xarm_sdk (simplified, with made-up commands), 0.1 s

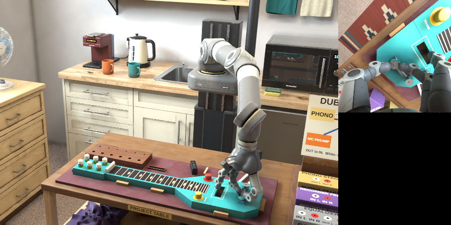R 761 295 71, 1 0 -100, -64 -77 -1, 18, tips 0 -22 159, 30 95 176, 0 19 161, -30 95 176. Base. Camera 1970 448 809, -88 -31 -35, -34 94 2
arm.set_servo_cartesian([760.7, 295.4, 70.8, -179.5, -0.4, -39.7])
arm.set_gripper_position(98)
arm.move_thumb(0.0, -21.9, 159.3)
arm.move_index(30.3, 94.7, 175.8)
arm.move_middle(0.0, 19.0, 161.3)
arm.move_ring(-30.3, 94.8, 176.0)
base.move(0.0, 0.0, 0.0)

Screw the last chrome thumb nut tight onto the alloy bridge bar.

arm.set_servo_cartesian([760.5, 295.9, 72.0, -179.5, -0.4, -40.6])
arm.set_gripper_position(101)
arm.move_thumb(0.0, -23.4, 159.4)
arm.move_index(30.3, 94.8, 175.7)
arm.move_middle(0.0, 20.5, 161.3)
arm.move_ring(-30.3, 95.8, 176.0)
base.move(0.1, 0.0, 0.0)
